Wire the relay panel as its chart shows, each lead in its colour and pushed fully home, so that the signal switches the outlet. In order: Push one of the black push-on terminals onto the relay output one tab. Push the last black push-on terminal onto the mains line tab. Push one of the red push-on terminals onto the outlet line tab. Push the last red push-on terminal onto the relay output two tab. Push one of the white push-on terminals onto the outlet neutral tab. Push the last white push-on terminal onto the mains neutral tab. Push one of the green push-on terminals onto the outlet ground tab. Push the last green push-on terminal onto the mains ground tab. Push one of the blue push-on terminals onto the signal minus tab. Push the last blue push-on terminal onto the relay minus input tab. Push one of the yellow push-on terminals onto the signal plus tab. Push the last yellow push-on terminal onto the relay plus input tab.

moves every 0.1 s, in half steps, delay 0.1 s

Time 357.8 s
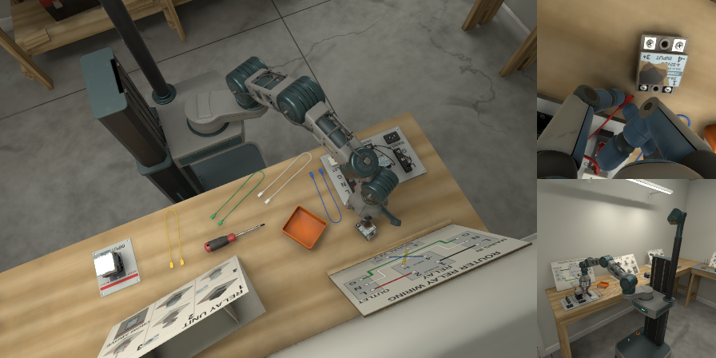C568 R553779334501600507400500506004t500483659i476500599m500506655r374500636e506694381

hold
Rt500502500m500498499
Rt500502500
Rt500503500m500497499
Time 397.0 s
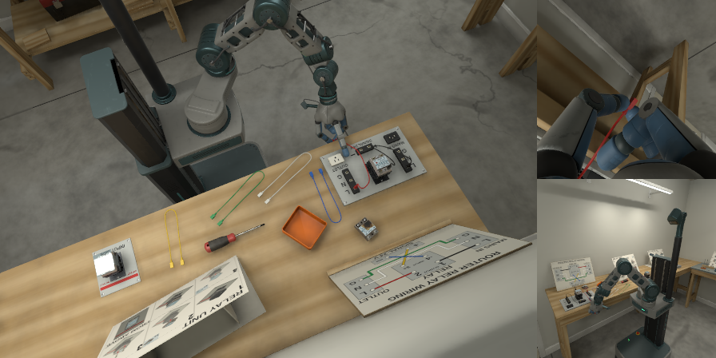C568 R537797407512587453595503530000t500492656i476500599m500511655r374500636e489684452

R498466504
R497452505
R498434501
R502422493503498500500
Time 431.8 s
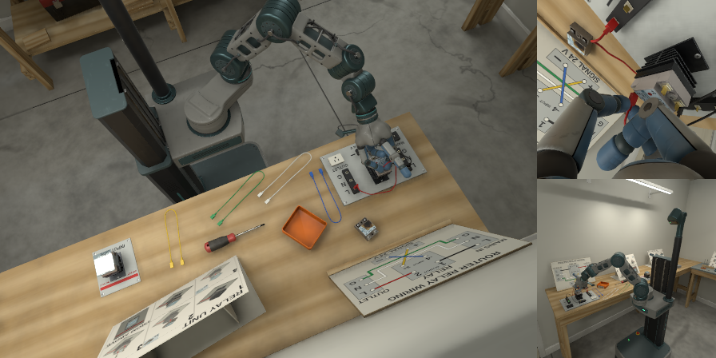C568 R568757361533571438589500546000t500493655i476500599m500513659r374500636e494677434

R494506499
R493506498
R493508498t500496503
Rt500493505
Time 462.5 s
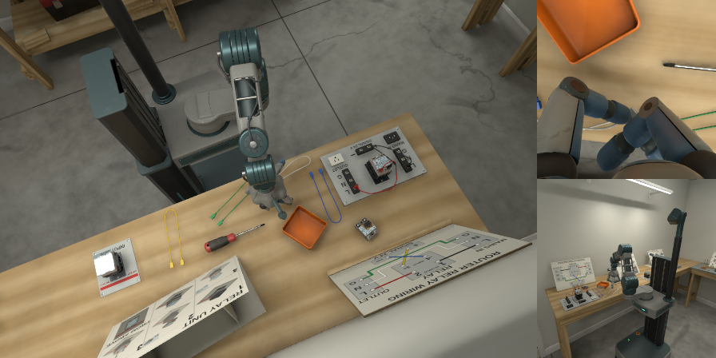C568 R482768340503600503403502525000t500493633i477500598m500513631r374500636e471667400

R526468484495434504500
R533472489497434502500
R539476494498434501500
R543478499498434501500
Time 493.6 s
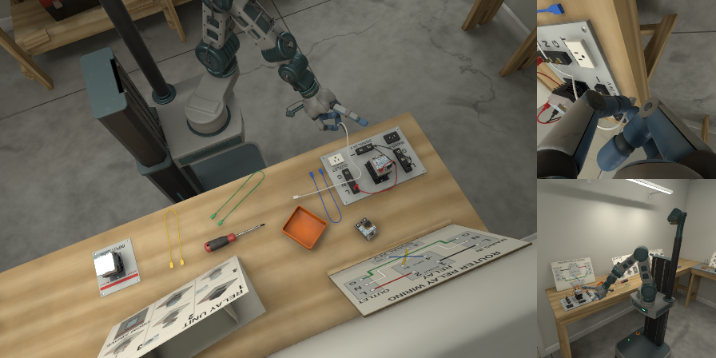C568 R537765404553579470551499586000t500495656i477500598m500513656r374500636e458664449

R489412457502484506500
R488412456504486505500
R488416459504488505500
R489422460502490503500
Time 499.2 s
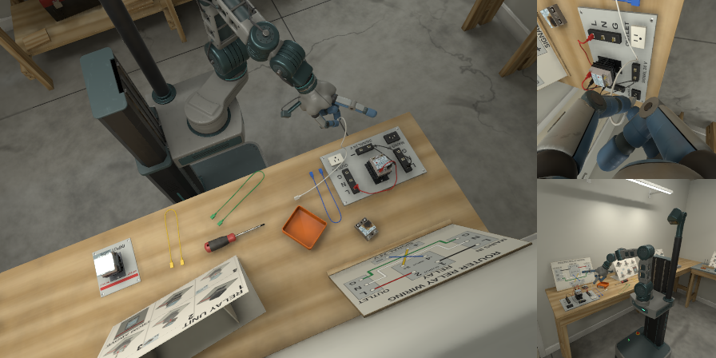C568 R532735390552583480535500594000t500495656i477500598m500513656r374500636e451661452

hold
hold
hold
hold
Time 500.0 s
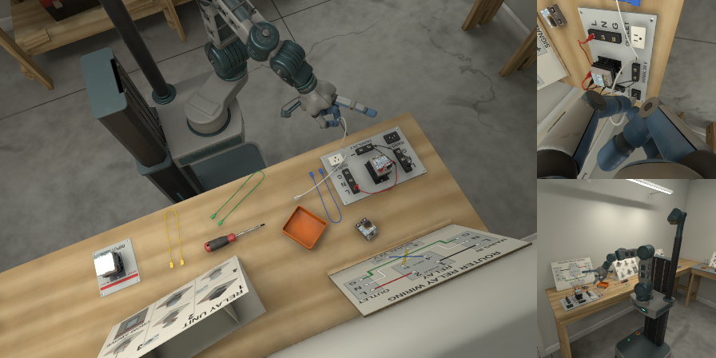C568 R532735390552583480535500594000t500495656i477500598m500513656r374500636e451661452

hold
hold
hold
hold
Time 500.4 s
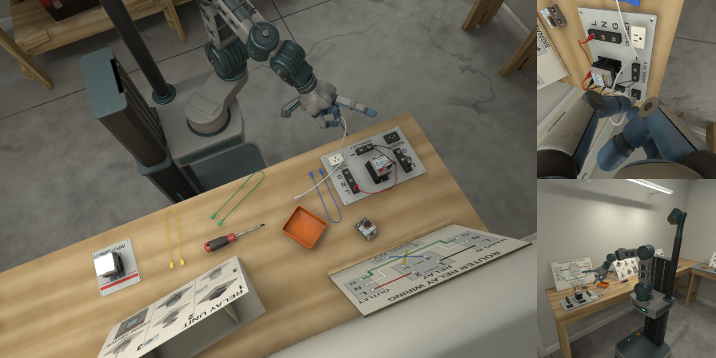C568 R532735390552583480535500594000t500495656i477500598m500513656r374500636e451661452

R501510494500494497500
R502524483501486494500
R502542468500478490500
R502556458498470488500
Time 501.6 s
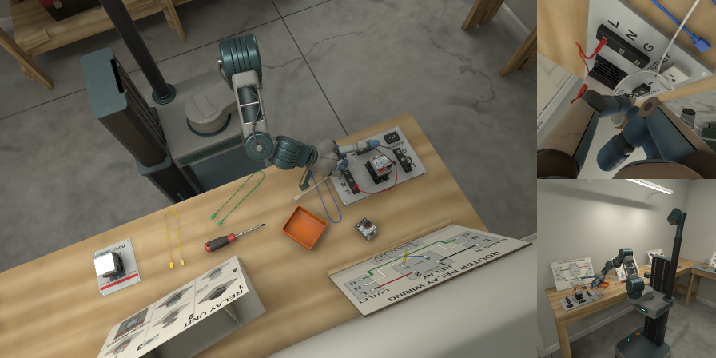C568 R540759366569569523479488597000t500495656i477500598m500514656r374500636e470675402

R521532463510482490500
R518530471505490493500
R513528482
R511526488
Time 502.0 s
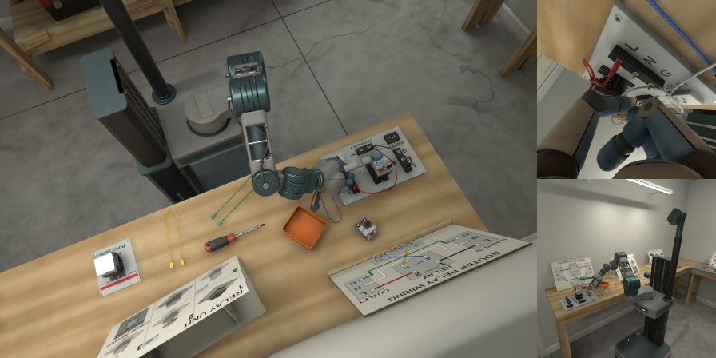C568 R544765359569563535467484593000t500495656i477500598m500514656r374500636e474686381

R507518492
R505512493
hold
hold
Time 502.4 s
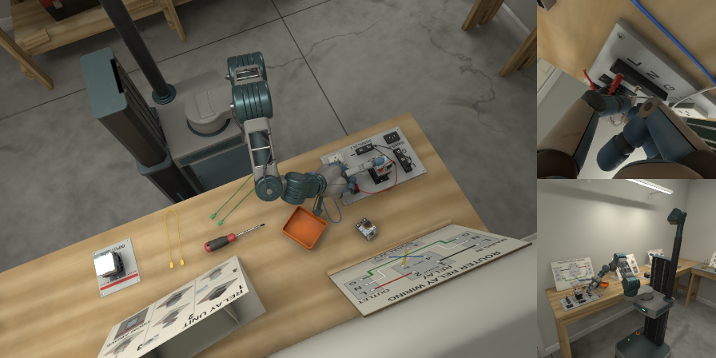C568 R546769357569563535467484593000t500495656i477500598m500514656r374500636e476690378

hold
hold
hold
hold
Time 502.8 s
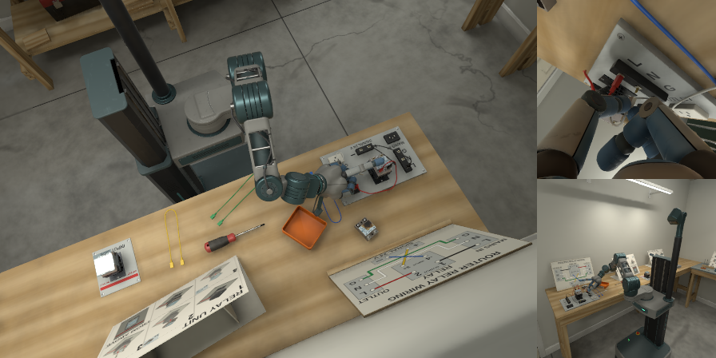C568 R546769357569563535467484593000t500495656i477500598m500514656r374500636e476690378

hold
hold
hold
hold
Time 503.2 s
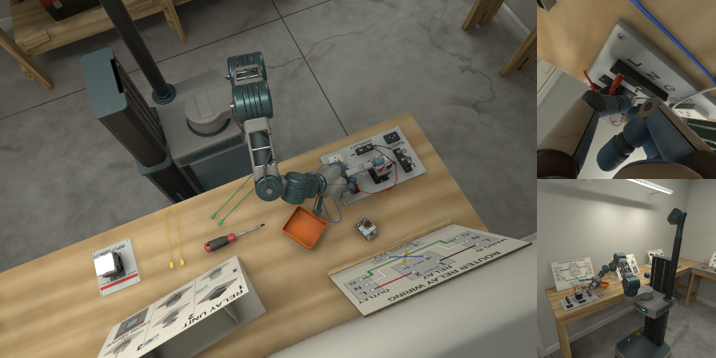C568 R546769357569563535467484593000t500495656i477500598m500514656r374500636e476690378

hold
hold
hold
hold
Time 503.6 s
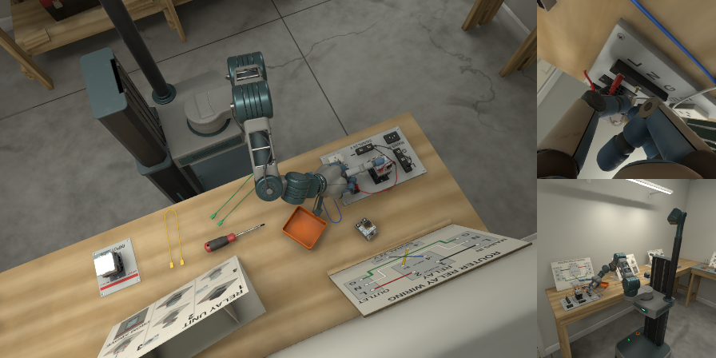C568 R546769357569563535467484593000t500495656i477500598m500514656r374500636e476690378

hold
hold
hold
hold
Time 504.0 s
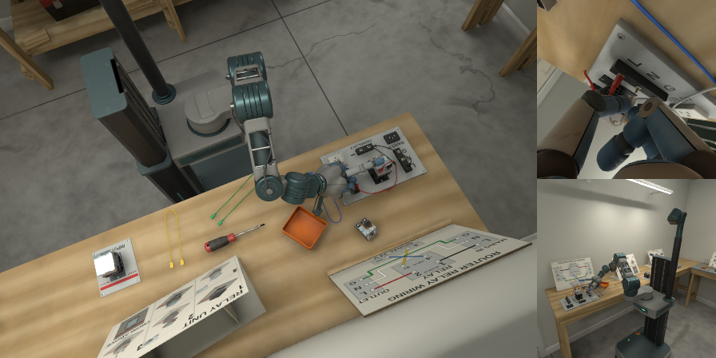C568 R546769357569563535467484593000t500495656i477500598m500514656r374500636e476690378

hold
hold
hold
hold
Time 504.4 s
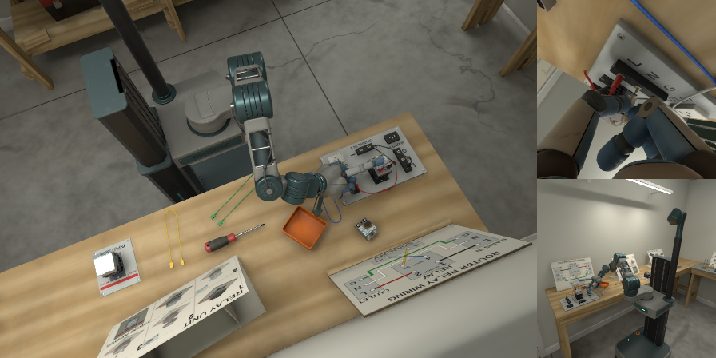C568 R546769357569563535467484593000t500495656i477500598m500514656r374500636e476690378

hold
hold
hold
hold
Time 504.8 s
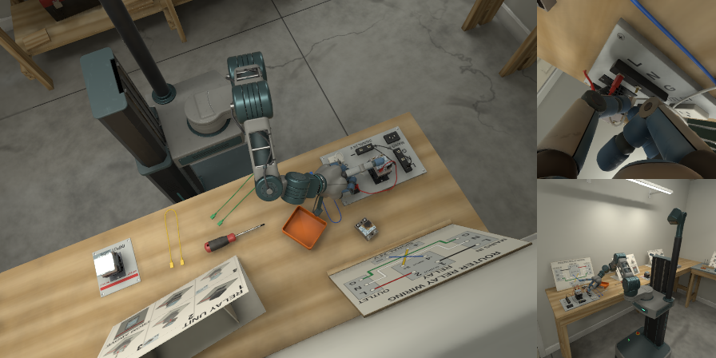C568 R546769357569563535467484593000t500495656i477500598m500514656r374500636e476690378

hold
hold
hold
hold
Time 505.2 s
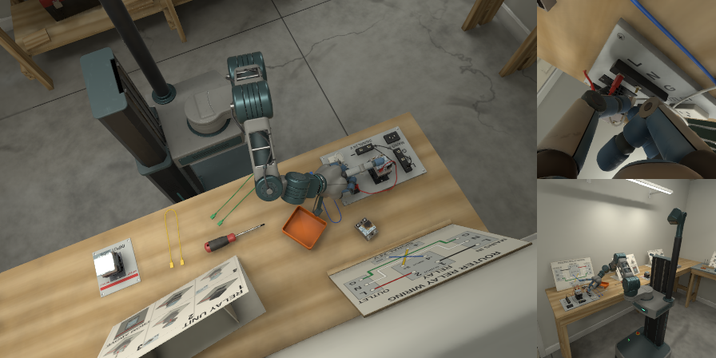C568 R546769357569563535467484593000t500495656i477500598m500514656r374500636e476690378

hold
hold
hold
hold
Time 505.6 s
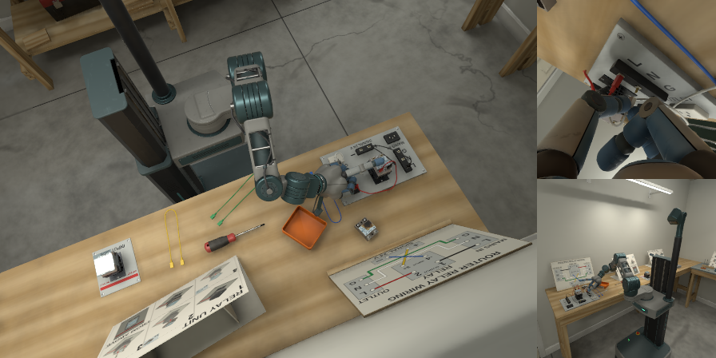C568 R546769357569563535467484593000t500495656i477500598m500514656r374500636e476690378

hold
R500502500500492500500
R502504499501486502500
R502506496502484503500
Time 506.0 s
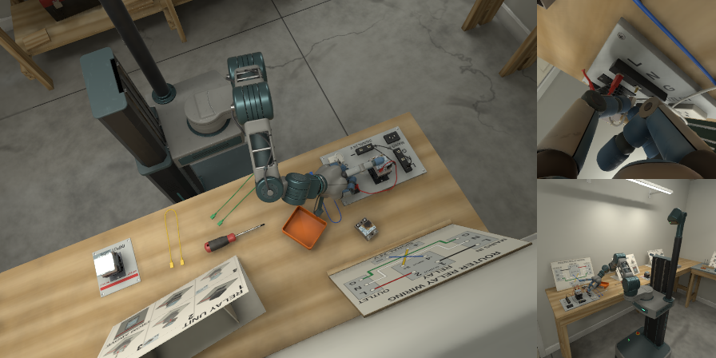C568 R546769358568563537464484592000t500495656i477500598m500514656r374500636e476690377

R500504497501486502500
R499502498502490499500
hold
R500500500
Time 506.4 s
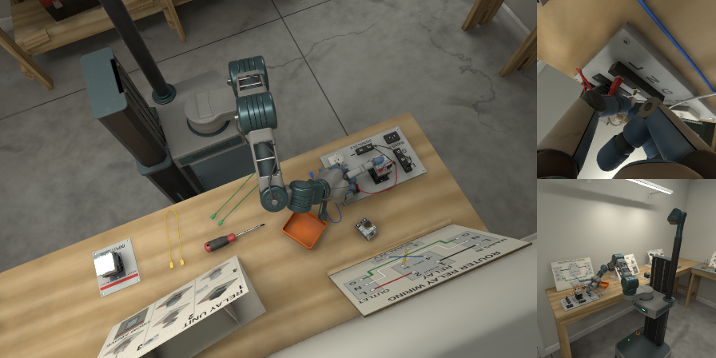C568 R546770357564563544456483588000t500495656i477500598m500514656r374500636e478693372

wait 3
R500502500
R500506500
R500506500
R500506500
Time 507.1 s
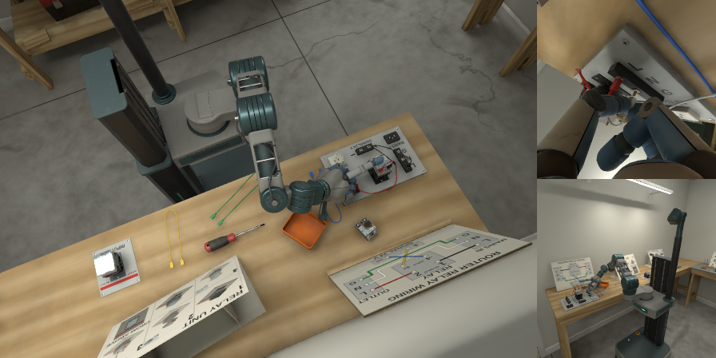C568 R546771357564563544456483588000t500495656i477500598m500514656r374500636e478693372

R500506500
R500506500
R500508500
R500508500
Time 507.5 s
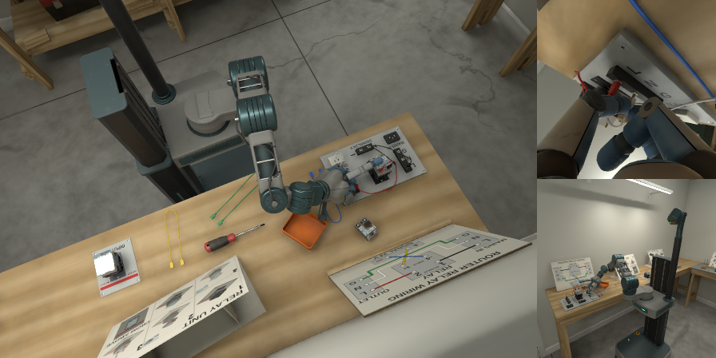C568 R546772357564563544456483588000t500495656i477500598m500514656r374500636e478694371

R501506502500500503500
hold
hold
R503504500500500500500
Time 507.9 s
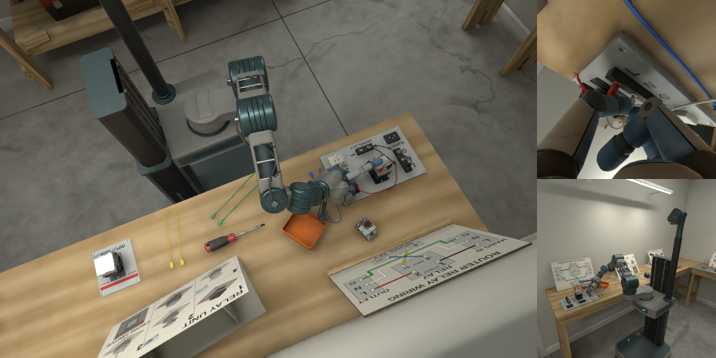C568 R545772357564563544457483588000t500496655i477500598m500515656r374500636e478694371

hold
hold
R504504502
R507506502
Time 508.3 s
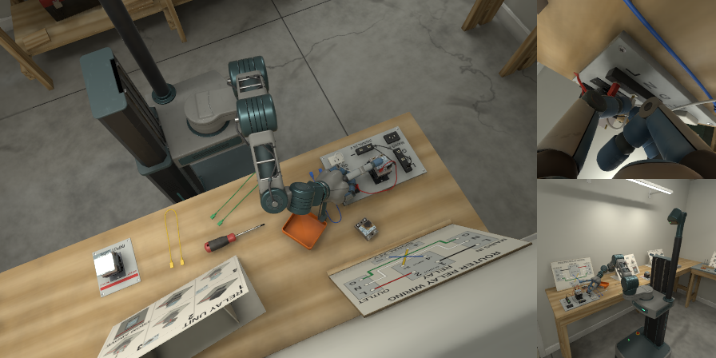C568 R546772357564563544457483588000t500496655i477500598m500515657r374500636e478694371

R507508502
R505510503
R502512503
R502512503
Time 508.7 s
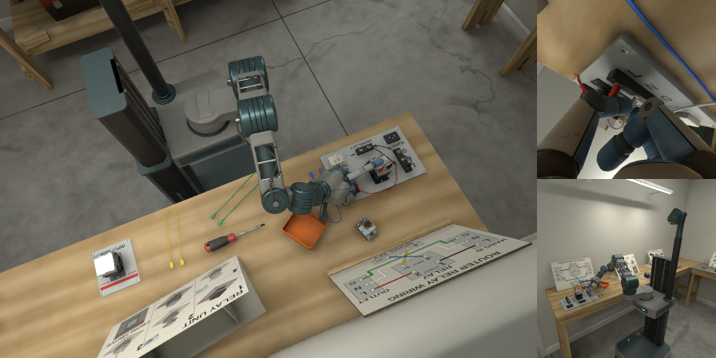C568 R546772357564563544457483588000t500497654i477500598m500516657r374500636e479694371

hold
R502510503
hold
hold
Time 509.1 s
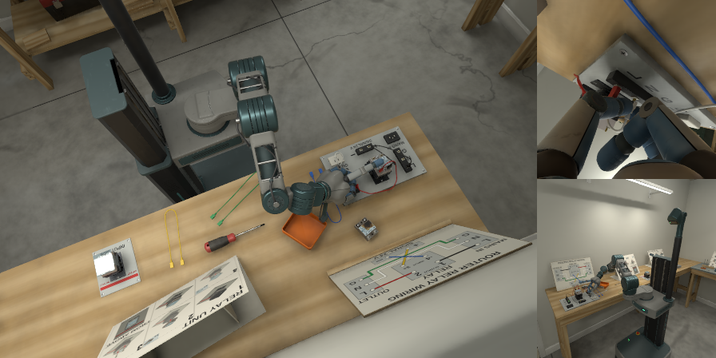C568 R546773357564563544457483588000t500498654i477500598m500516657r374500636e479695371

R500502503
R498498501
hold
hold
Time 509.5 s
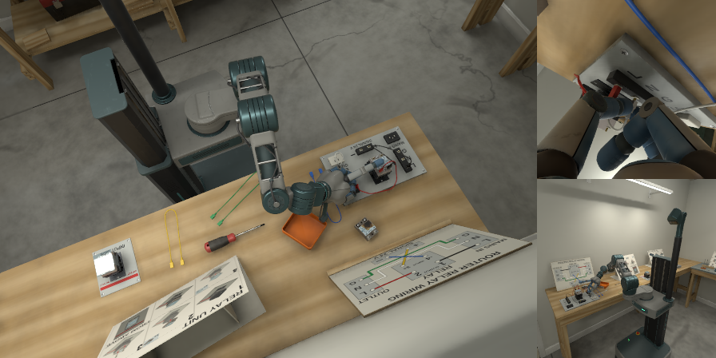C568 R546773357564563544457483588000t500498654i477500598m500517658r374500636e479695371

R498500501t500494503m500500498
Rt500489506m500506500
Rt500486507
Rt500486507m500506499
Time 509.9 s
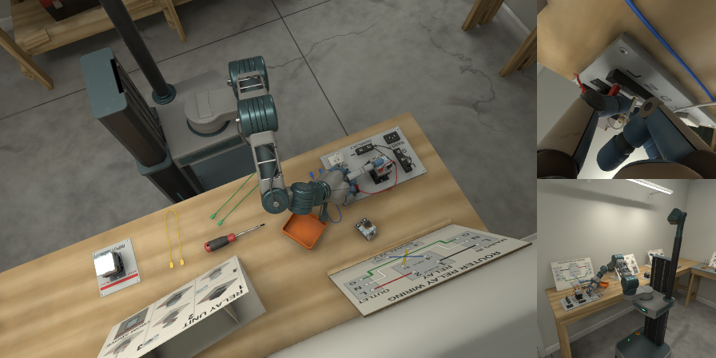C568 R546772357564563544457483588006t500494656i477500598m500519657r374500636e478694371

Rt500487506m500505500
Rt500490504m500502500
R506504498t500493502m500500501
Rt500497500
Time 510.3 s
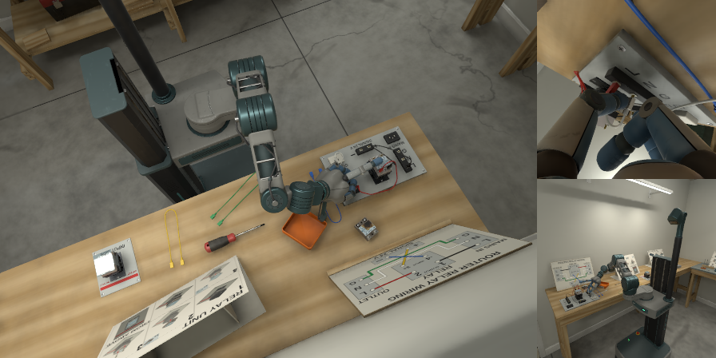C568 R546772357564563544456483588015t500490659i477500598m500524657r374500636e478694372

Rt500500499
Rt500501498
Rt500502498
Rt500502499
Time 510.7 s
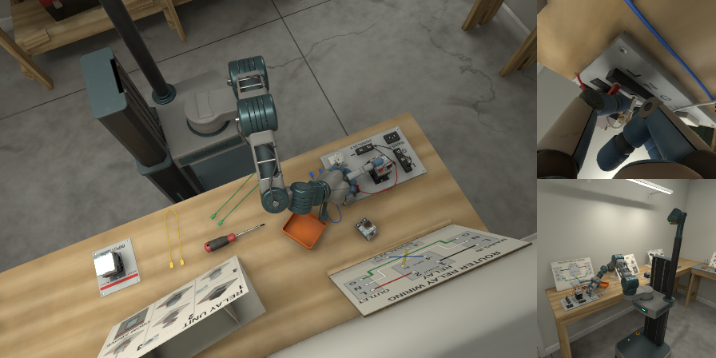C568 R546772357564563544457483588011t500493655i477500598m500523658r374500636e478694371

Rt500501501
Rt500500503
Rt500498504
Rt500496505
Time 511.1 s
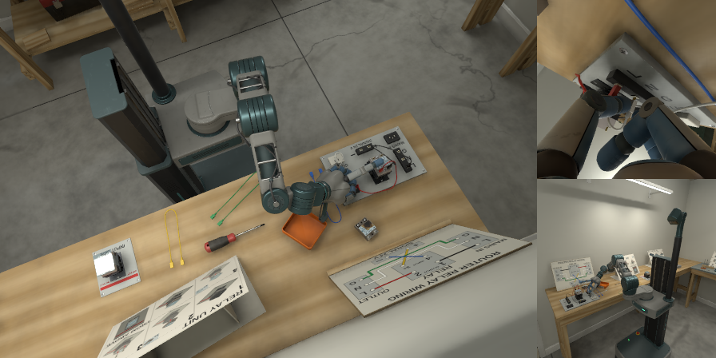C568 R546772357564563544457483588009t500495656i477500598m500523658r374500636e479694371

Rt500494504
Rt500493502
R501500502496502498500t500492499
R500498500489504496500t500491500
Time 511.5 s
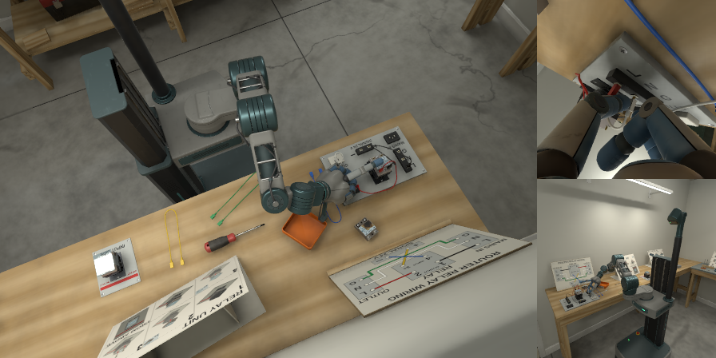C568 R546772357564563543457483589011t500493658i477500598m500523658r374500636e478694371

R497492500481508495500t500491499
R494488499478516497500t500495499
R494490502480526501500t500501499
R494494505487536503500t500508499
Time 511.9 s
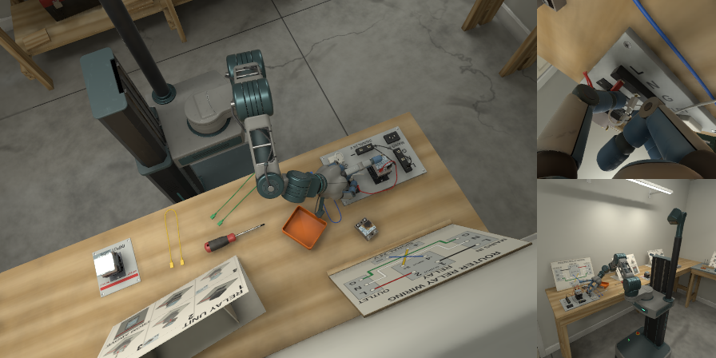C568 R545771357569566529464496593018t500486656i477500598m500523658r374500636e476690380

R495498507494542505500t500507501
R495498507497546505500t500503501
R496498508498548507500t500499501m500501500
R496498508499548506500t500498501
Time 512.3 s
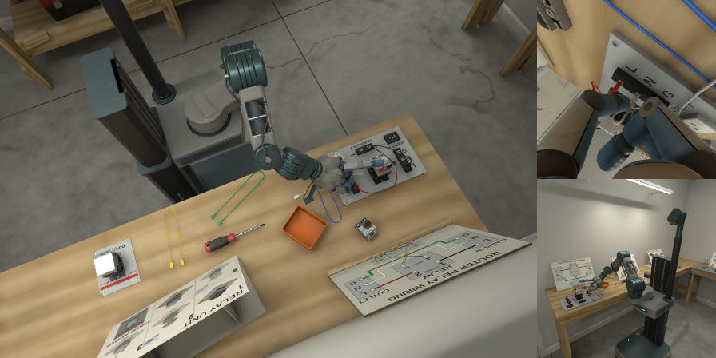C568 R544770357572569504495499600012t500493657i477500598m500523658r374500636e472682396

R498500507499548506500
R499500508501550507500
R500500510499550506500
R503500510500550503500
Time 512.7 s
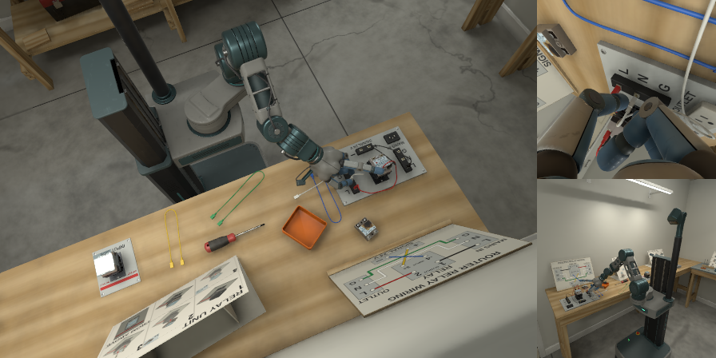C568 R544770358566572480530499595014t500491657i477500598m500524658r374500636e472675411

R503500508500548503500
R503500508500548503500
R505500506501550504500e518502552
R508498507502550503500e523506545
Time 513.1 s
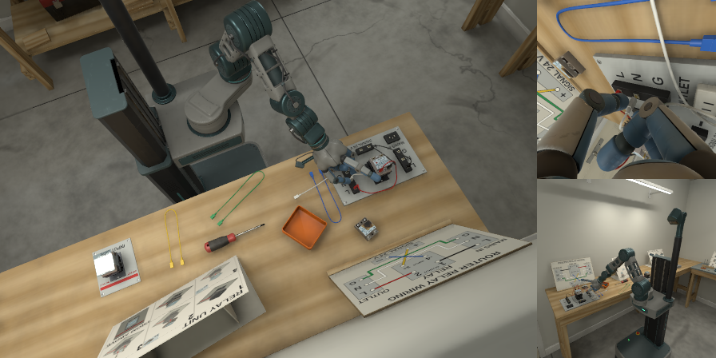C568 R544771359552574457565500576015t500491658i477500598m500524658r374500636e475672425

R508498507501548502500
R507500505498544501500
R505500503496534501500
R504500505497522500500
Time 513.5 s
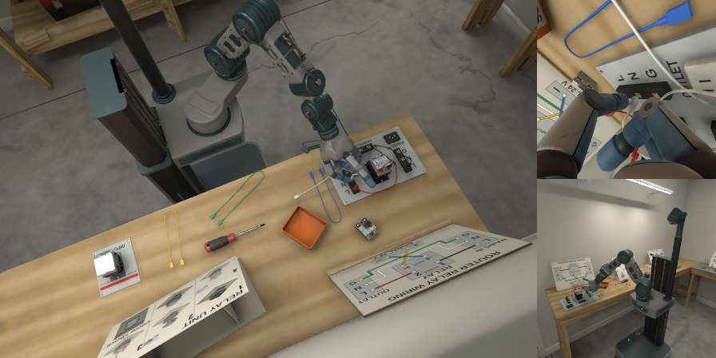C568 R544770359538574444583500556015t500491658i477500598m500524658r374500636e479673430

R503502500500512500500
R502502499
hold
hold
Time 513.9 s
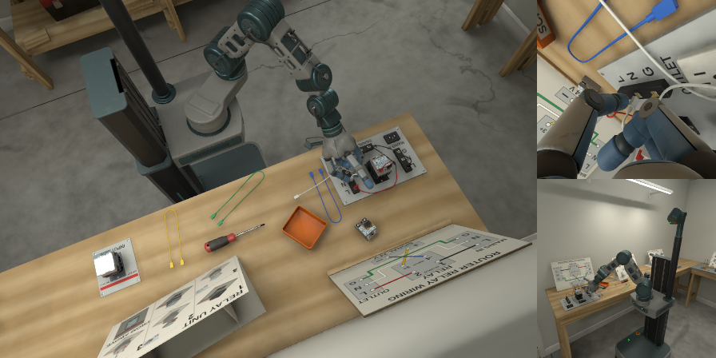C568 R544770359533573441587500549015t500491658i477500598m500524658r374500636e482674432

Rt500490500m500496500
hold
Rt500491500
hold
hold
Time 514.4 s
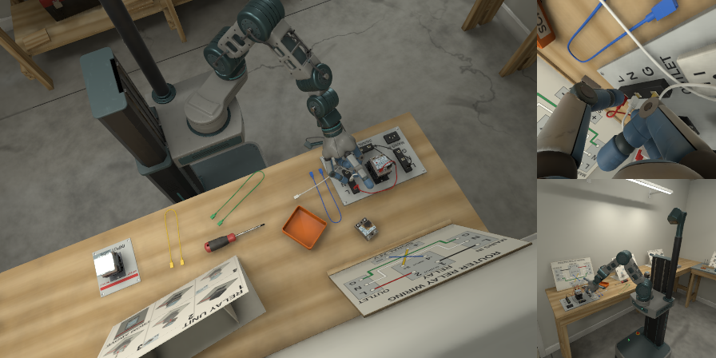C568 R544770360533573441587500549020t500482657i477500598m500521658r374500636e482674432

hold
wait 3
R504500502497504500500
R507500502497510500500
R510500503500512500500
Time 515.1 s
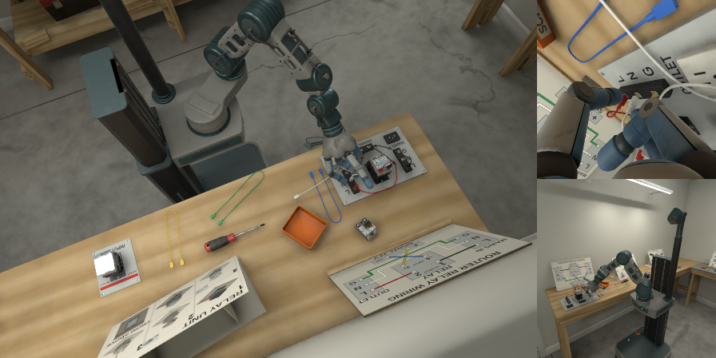C568 R545770359533573440588500548021t500480658i477500598m500521658r374500636e483674432

R508500501500512500500
hold
hold
hold
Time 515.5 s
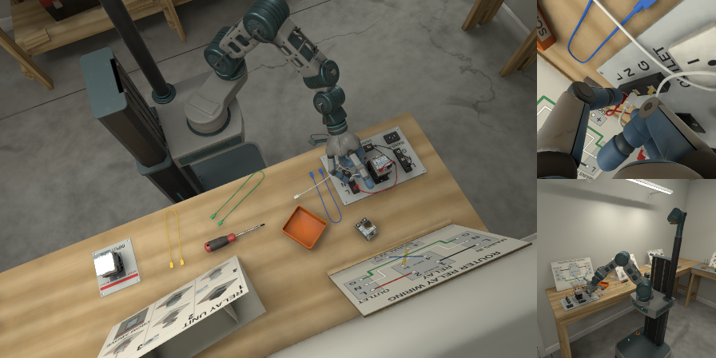C568 R546770360529573438591500542021t500480658i477500598m500520658r374500636e486676433

Rt500510500m500489497
hold
Rm500489497
Rm500489496
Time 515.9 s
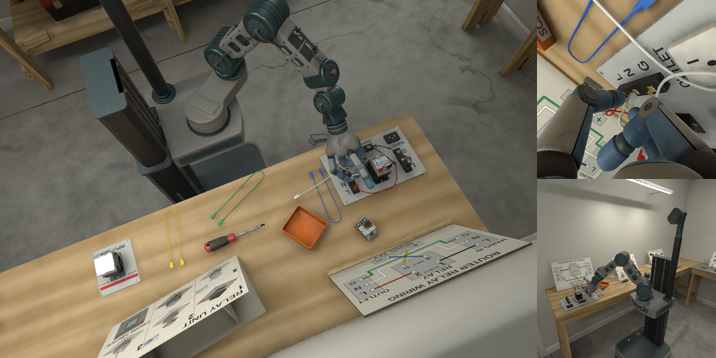C568 R546770360529573438591500542008t500487658i477500598m500514656r374500636e486676433

Rt500504499m500488494
R500500500500502500500t500505498
Rt500508497
Rt500510495
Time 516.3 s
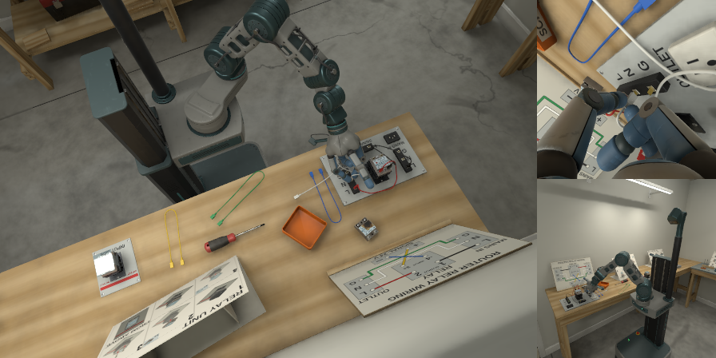C568 R546770360528573437591500541002t500488659i477500598m500509655r374500636e486676433

Rt500511494
Rt500512493
hold
hold
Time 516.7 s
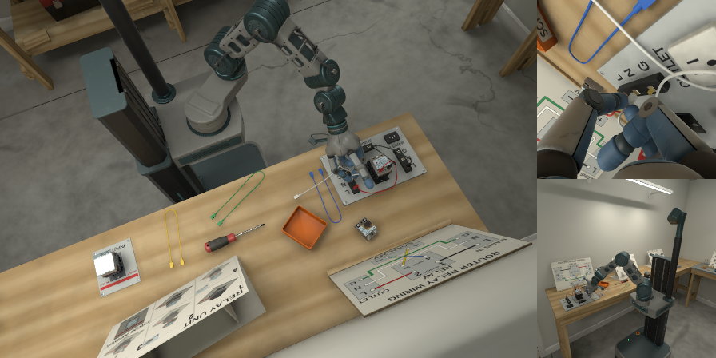C568 R546770360528573437591500541001t500490658i477500598m500510655r374500636e486676433

R504502502493498511500
R505502503487498518500
R505504503491500515500
R503508500
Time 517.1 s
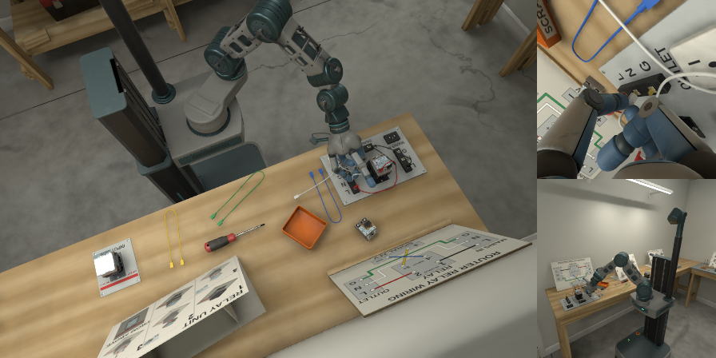C568 R546770360524571434591508542001t500491657i477500598m500510655r374500636e488677434

R500512500t500499500
R501516502
R500518503
R498520501t500505499
